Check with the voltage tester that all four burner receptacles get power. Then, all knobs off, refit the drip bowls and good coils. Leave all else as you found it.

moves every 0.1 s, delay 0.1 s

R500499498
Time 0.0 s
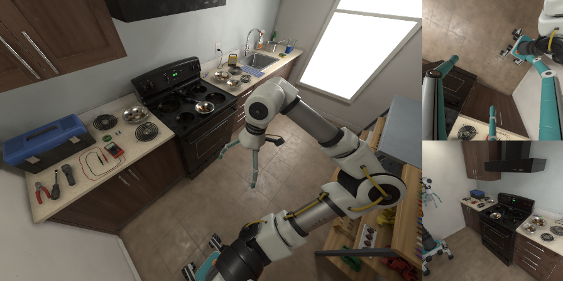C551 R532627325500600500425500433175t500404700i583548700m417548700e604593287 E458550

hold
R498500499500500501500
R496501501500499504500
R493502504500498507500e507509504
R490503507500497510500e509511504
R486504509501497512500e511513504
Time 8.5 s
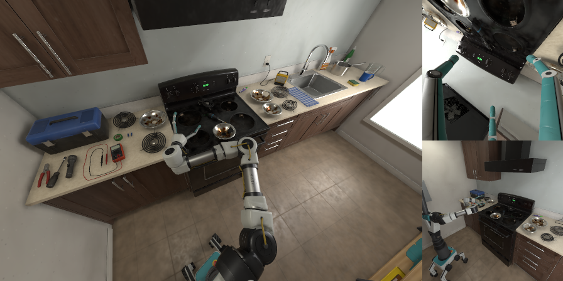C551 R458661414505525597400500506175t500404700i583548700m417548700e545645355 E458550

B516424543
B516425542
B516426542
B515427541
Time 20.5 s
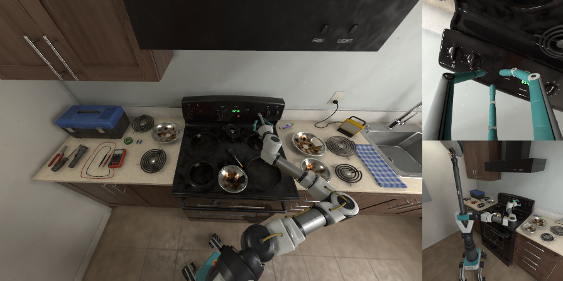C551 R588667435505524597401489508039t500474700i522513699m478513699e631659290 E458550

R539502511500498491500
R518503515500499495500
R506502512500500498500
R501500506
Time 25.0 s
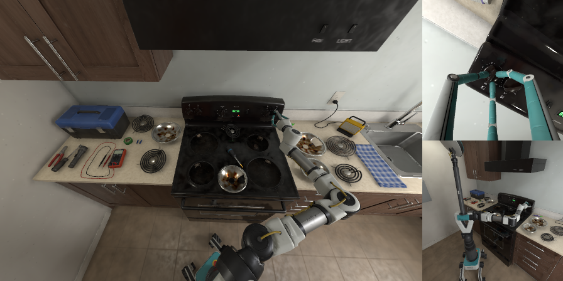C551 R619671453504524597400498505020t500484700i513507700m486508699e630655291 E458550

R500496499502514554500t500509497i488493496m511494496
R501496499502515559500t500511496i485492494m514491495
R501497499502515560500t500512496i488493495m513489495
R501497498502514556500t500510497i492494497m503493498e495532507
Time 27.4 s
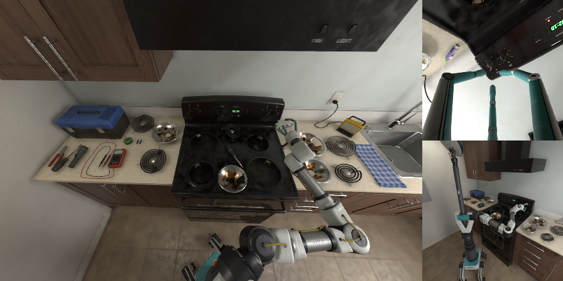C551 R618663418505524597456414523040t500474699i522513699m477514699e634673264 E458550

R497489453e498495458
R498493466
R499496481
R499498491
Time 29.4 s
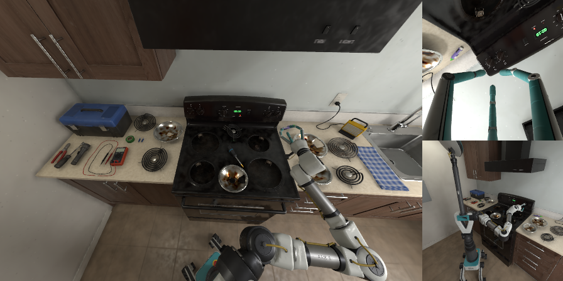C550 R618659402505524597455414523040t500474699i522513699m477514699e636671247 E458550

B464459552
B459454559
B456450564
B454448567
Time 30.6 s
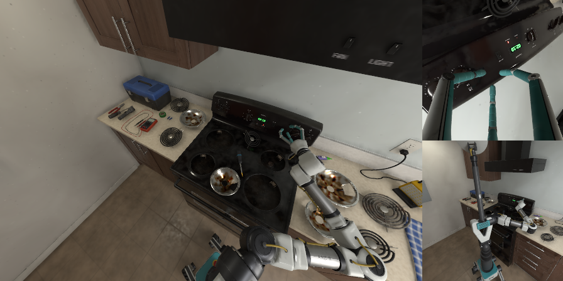C551 R617660401504524597456413524040t500474699i522513699m477514699e634671247 E458550

hold
hold
hold
hold
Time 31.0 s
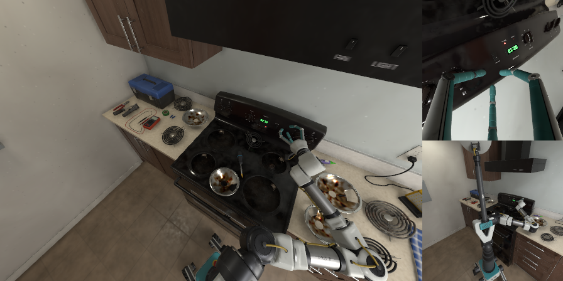C551 R616660400505524597456414523040t500474699i522513699m477514699e632671244 E458550

hold
hold
hold
hold
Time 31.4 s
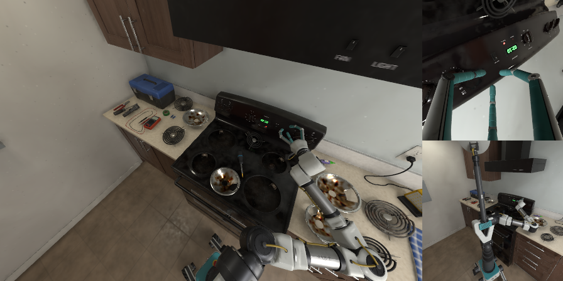C551 R617660401505524597455414523040t500474699i522513699m477514699e634671246 E458550

hold
R507490498499502500500t500498500i502501500m499500500
R515480497497504499500t500496500i504502500m497502500
R528465495494507498500t500496500e503461502
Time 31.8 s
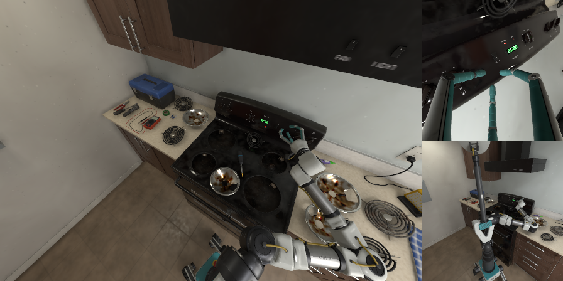C551 R617660401505524597456414524041t500473699i523513699m477514699e634671246 E458550

R536454494492510498500e503466511
R545445493491512498500e503482526
R550442493490514498500e503498544
R555445491488514498500e502493548
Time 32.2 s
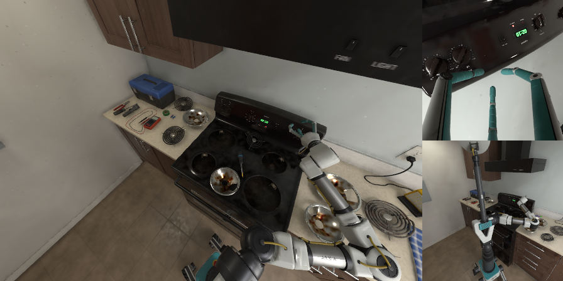C550 R630646400515532594457417535048t500469699i526515699m474515699e635660249 E458550

R559449490487515499500e500477542
R563455487486516500500e498460533
R566459485485518501500
R568466481483518502500
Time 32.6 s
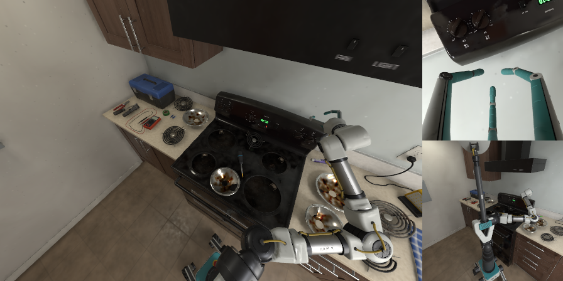C551 R651630395530545584464424554048t500469699i526515699m474515699e635653262 E458550

R569474478480519504500
R568489473478519508500
R563506471476518512500
R552530471476516516500e480462537
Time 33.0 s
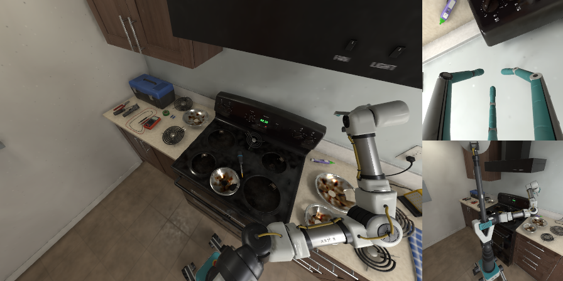C551 R673622389542561567478436573048t500469699i526515699m474515699e631635272 E458550

R539550473477513519500e482476538
R524565478480510520500
R513572484484507519500
R504576490487504518500
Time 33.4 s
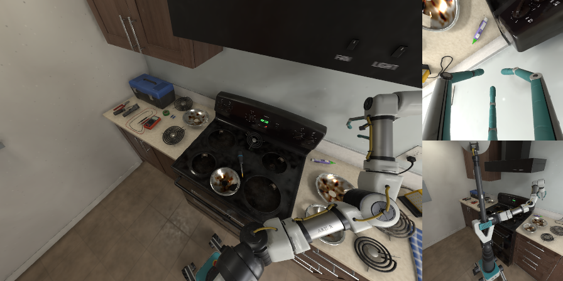C551 R690635377536585539503457590048t500469699i526515699m474515699e626624282 E458550

R500577494490502516500
R496578497491501515500
R495577500493501513500
R495573502494500511500e500529521
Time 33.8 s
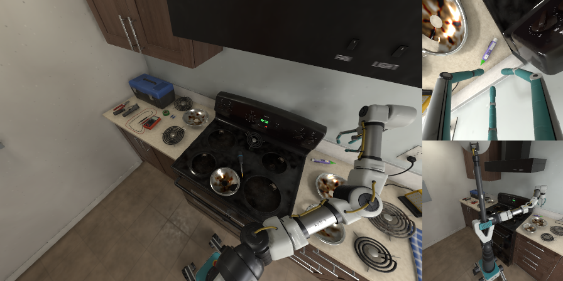C551 R691665373516596523516475595048t500469699i526515699m474515699e627634289 E458550

R496565503496500509500
R497550502
R498535502499500503500
R498521501
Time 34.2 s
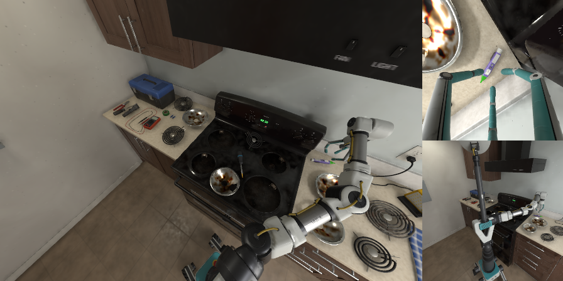C551 R689688374505598517518482597048t500469699i526515699m474515699e628643292 E458550

R498512501
hold
hold
R498499498
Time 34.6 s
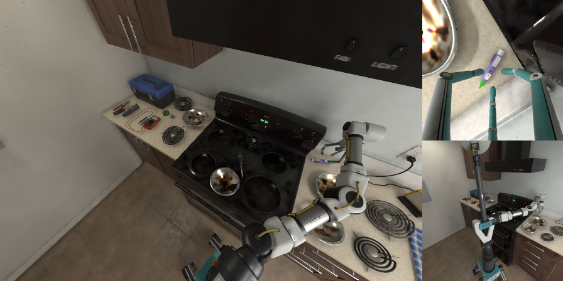C551 R689696375503599517519483597048t500469699i526515699m474515699e628646293 E458550

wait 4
R497498497
hold
hold
R498499498
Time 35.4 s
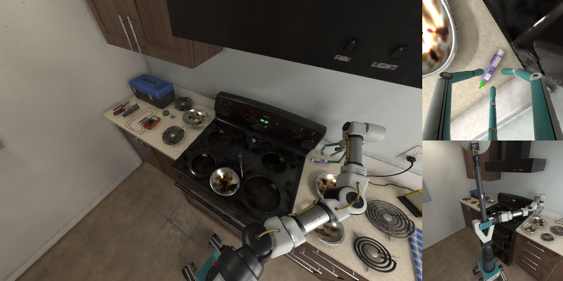C551 R689696375503599517519483597048t500469699i526515699m474515699e628646292 E458550

hold
hold
R499508501
R501518503501501499500
R501529506
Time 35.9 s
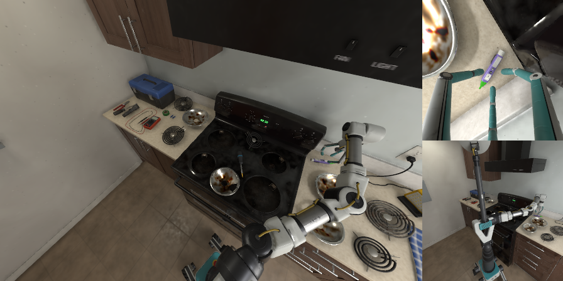C551 R689697375503599517519483597048t500469699i526515699m474515699e628646292 E458550

R501533506
R500530505
R500523503
R499513501
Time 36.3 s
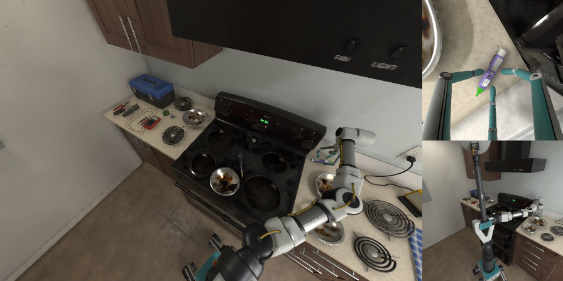C551 R690708378504598517519482597048t500469699i526515699m474515699e629651292 E458550

hold
hold
Rt500502500i498499500m502499500
Rt500508500i493496500m507496500
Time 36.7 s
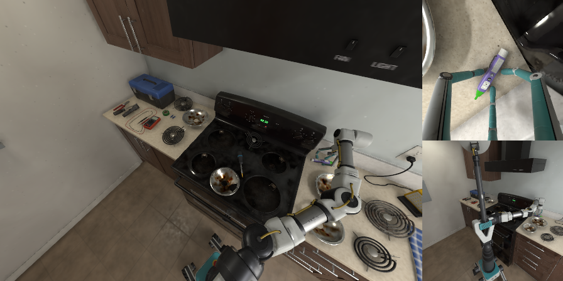C551 R690711378504598517519482597048t500470699i526515699m474515699e629652293 E458550

Rt500511500i490494500m510494500
Rt500511500i490494500m510494500
Rt500502499i497498499m503498499
Rt500509496i490493495m509493495
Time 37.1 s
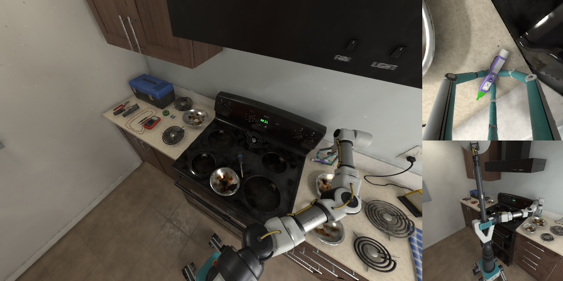C551 R690711378504598517519482597030t500478700i518511700m482512700e629652293 E458550

Rt500516494i482488492m517487492
Rt500519493i482487492m517487492
R498496498t500521494i488486495m513487495
R498488497i496486497m505487497
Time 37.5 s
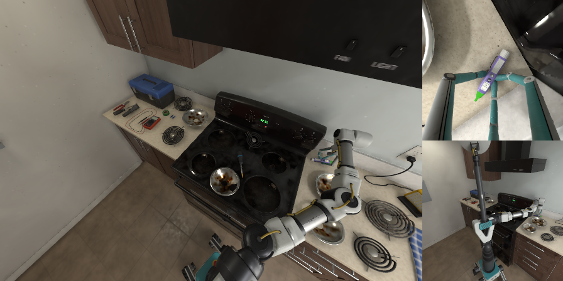C551 R690711378504598517519482596016t500478698i506509695m494509695e629652293 E458550

R497476496t500520494i498485497m503486498
R494462492i498484496m502485497
R492453488t500520494i489488494m511489494
R491455486
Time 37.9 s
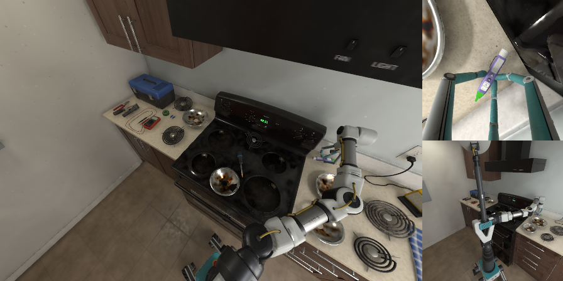C551 R689703377504598517519482596016t500478699i506508696m494508696e628650292 E458550

R492462488
R494477492
hold
Rm509488495
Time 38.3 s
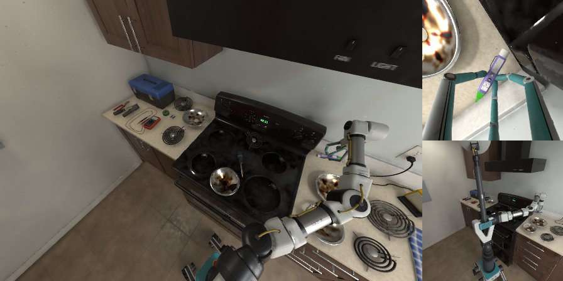C551 R687691374504598518519482596016t500478699i506509696m495509695e629645290 E458550

hold
hold
R488497492499499501500
R476496485497497501500
R459494473495495501500
